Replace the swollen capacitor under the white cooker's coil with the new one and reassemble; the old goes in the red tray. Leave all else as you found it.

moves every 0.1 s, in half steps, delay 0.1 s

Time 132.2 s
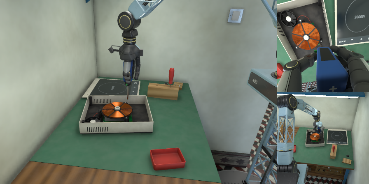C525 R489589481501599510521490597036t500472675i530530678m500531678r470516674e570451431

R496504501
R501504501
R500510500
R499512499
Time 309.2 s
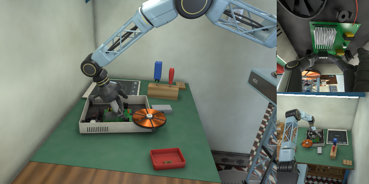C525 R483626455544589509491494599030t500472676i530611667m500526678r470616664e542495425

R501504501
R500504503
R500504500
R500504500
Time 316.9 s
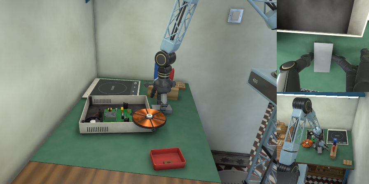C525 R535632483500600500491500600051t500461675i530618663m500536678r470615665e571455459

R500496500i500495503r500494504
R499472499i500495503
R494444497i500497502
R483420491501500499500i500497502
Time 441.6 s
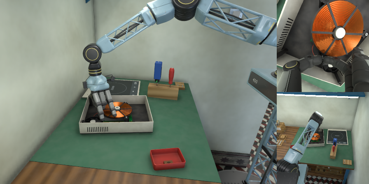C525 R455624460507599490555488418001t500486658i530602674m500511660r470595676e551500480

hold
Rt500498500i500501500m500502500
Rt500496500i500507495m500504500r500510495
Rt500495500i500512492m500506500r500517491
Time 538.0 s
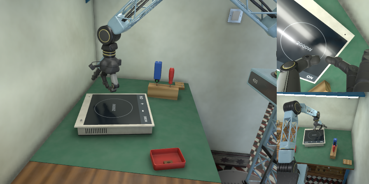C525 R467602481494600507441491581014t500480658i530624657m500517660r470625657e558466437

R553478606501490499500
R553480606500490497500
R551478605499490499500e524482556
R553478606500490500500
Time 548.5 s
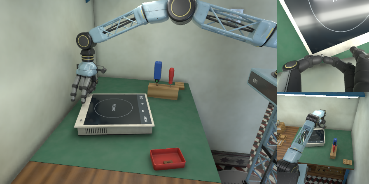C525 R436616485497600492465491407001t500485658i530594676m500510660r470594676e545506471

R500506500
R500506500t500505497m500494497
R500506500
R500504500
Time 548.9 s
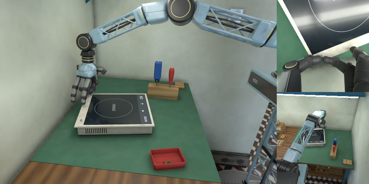C525 R436617485497600492465491407001t500485658i530594676m500510660r470594676e545507471

R500504500
R500506500
R500506500
R500500500
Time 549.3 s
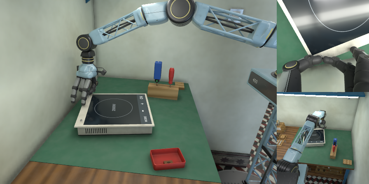C525 R436618485497600492465491407001t500486658i530594676m500510660r470594676e545508471

hold
hold
hold
hold
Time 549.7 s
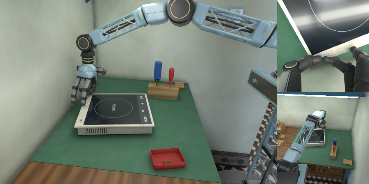C525 R436618485497600492465491407001t500486658i530594676m500510660r470594676e545508471

hold
R501500499
R501498499
R500496500
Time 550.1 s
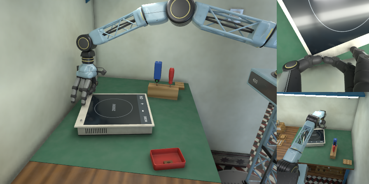C525 R436618485497600492465491407001t500486658i530594676m500510660r470594676e545507471

R503496500
R504498499
hold
R501502499
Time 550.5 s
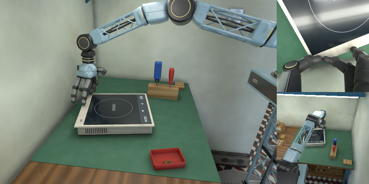C525 R437617485497600492465491407001t500486658i530594676m500510660r470594676e545506471

R500504500
R500504500
R500506500
R500506500
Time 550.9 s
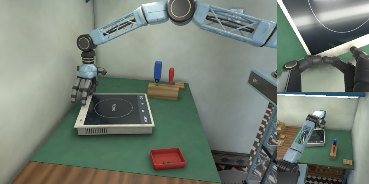C525 R437618485497600492465491407001t500486658i530594676m500510660r470594676e545507471

R499506501
R499504501
R499504501
hold
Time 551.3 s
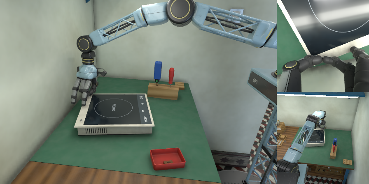C525 R436619485497600492465491407001t500486658i530595676m500510660r470594676e545508471

hold
R500500500
hold
hold
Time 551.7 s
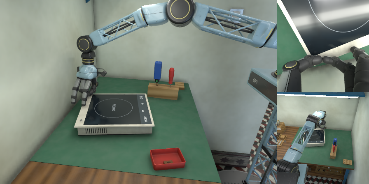C525 R436619485497600491466491407001t500486658i530595675m500510660r470594676e545508471

hold
R500500500500500500500
hold
Rt500502498m500497498
Rt500499500i500501500m500499500
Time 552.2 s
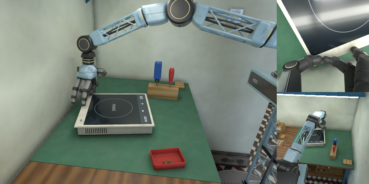C525 R436619485497600491466490407001t500486658i530595676m500510660r470594676e545508471

Ri500501500m500501500
Rt500499500i500499500
Rt500498500i500499500m500502500
Ri500501499m500503500r500502499
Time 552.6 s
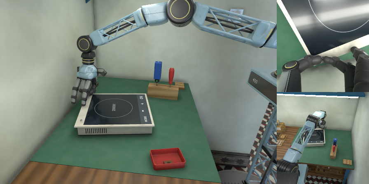C525 R436619485497600491466490407003t500485658i530595675m500511660r470594676e545508471

Rt500495500i500505498m500506500r500506497
Ri500511494m500506500r500516491
Rt500497500i500520488r500517491
Ri500522486r500516490
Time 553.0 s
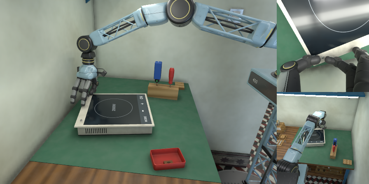C525 R436619485497600491466491407013t500480658i530606670m500517660r470608669e545508471

Rr500514490
Ri500510493r500511491
Rr500508493
Ri500502498r500505496
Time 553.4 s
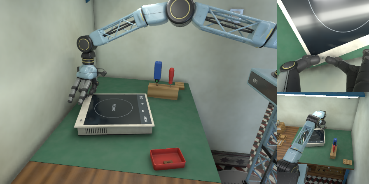C525 R436619485497600491466491407014t500480658i530624658m500518660r470622659e545508471

hold
Ri500501499
R500490500i500503497
R500474500i500503497
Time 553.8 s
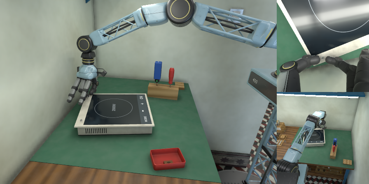C525 R436618485497600491466491407015t500480658i530621660m500518660r470625657e545508471

R507464502501504501500i500504496
R518468508503514500500
R523476514501522499500
R522486512500522500500
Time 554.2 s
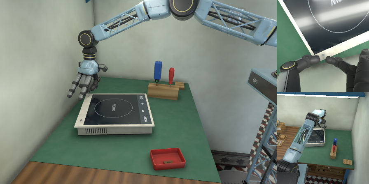C525 R439612487496600493457492410015t500480658i530621660m500518660r470625657e548499471

R517492509500514500500
R508496503500506500500
hold
hold
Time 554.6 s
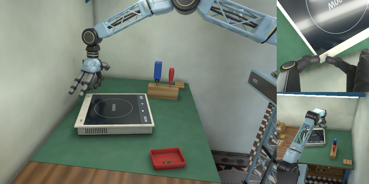C525 R441611488495600493451491413015t500480658i530621660m500518660r470625657e549496472

R500498500
hold
R500500500i500503497m500501500
Rt500492508i500499501m500509507r500495504
Rt500472519i500489508m500531518r500485512
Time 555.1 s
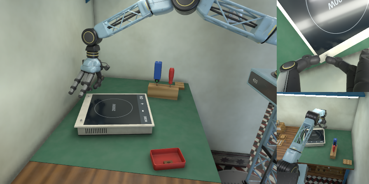C525 R441611488495600493451492413015t500480658i530621661m500518661r470625657e549496472

Rt500445520i500478513m500549519r500474517
Rt500442512i500479513m500556510r500472516
Rt500452501i500480510m500539502r500479511
Rm500520498
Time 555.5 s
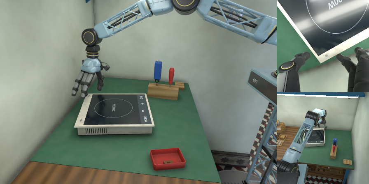C525 R441611488495600493451492413123t500427680i530600674m500573681r470597675e549496472

Rt500487496i500493503m500512498r500496502
Rm500507498
R504498502500504500500t500499499i500498500m500501499r500498500
R519490512500518500500t500503499i500494500m500494499r500494500
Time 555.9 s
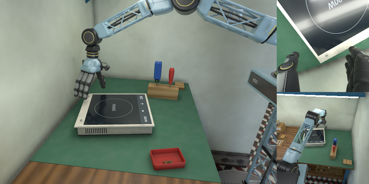C525 R441611488495600493451492413152t500409676i530591678m500589678r470591678e549495472

R539482522501538499500t500507500i500492500m500491500r500491500
R559470533501556499500t500510500i500490500m500490500r500490500
R573466539501568499500t500511500i500490500m500490500r500490500
R578462545500574497500t500509500i500490500m500489500r500490500
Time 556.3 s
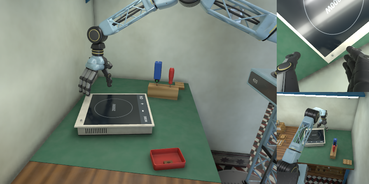C525 R453606495493600496421492440134t500419677i530578679m500576679r470578679e556481471

R578462545502576496500t500507499i500490499m500490499r500490499
R578464545502578496500t500506499i500489499m500489499r500490499
R580462544502576496500t500506500i500489500m500489500r500490500
R581462545500576497500t500507500i500489500m500489500r500489500
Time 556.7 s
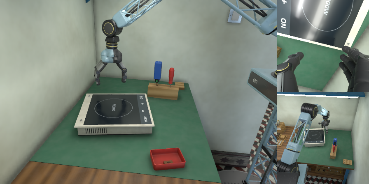C525 R468599504494600500401494487115t500426676i530567678m500565678r470567678e565465467

R578464545499576496500t500508500i500489500m500489500r500489500
R578464545499576496500t500510500i500489500m500489500r500488500
R577464546500576494500t500510500i500489500m500489500r500489500
R578462545499576496500t500510499i500495500m500495500r500495500
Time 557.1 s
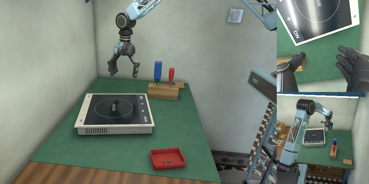C525 R486591514496600502410496544094t500435676i530554678m500551678r470554678e572455463

R578464545499576496500t500510500i500495500m500496500r500495500
R580464547500576497500t500510500i500496500r500496500
R577464546500576497500t500510500
R577462546497576497500t500501500m500497500
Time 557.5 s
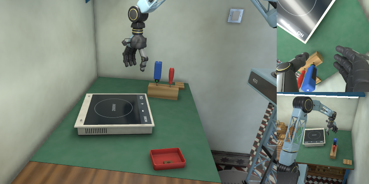C525 R503583524499600502449497586078t500446676i530547678m500547678r470547678e578448460

R576464545497576497500t500503500i500496500m500496500r500496500
R572468541499570499500t500502500i500499500m500499500r500499500
R561472534499560499500t500501500
R547480528499544499500t500505500i500499500m500499500r500499500
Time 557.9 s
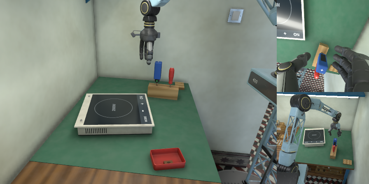C525 R521574534500600500507500600072t500449676i530545678m500544678r470545678e583443459

R529486520500530500500t500503500i500501500m500501500r500501500
R515492508501514499500i500499500m500499500r500499500
Ri500501500m500501500r500501500
hold
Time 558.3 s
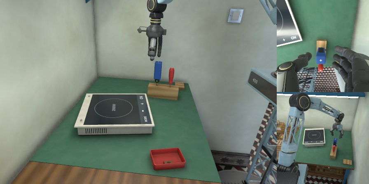C525 R525572537500600500521500598069t500452676i530545678m500544678r470545678e585442459

R500502500499500499500
R500500500m500501500
hold
R503500497503500500500t500502500i500498500m500498500r500498500
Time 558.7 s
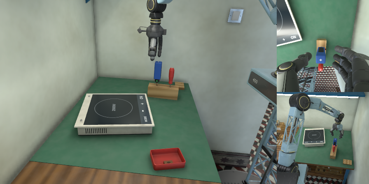C525 R525572537501600500521500598070t500452676i530545678m500545678r470545678e584442459

R521506487508498500500t500505500i500495500m500496500r500495500
R535514476514496498500
R529530479511498498500i500499500m500499500r500499500
R515548489507498499500t500501500i500499500m500499500r500499500
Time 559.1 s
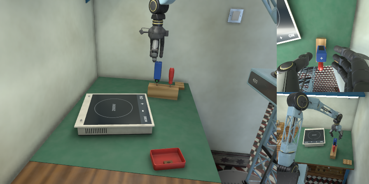C525 R530576533501600507520493598063t500456676i530541678m500542678r470541678e586439454

R504574499t500504500i500497500m500497500r500497500
R500588500t500503499i500498500m500498500r500498500
R500590500t500501500i500499500m500499500r500499500
R500580500t500501500i500499500m500499500r500499500
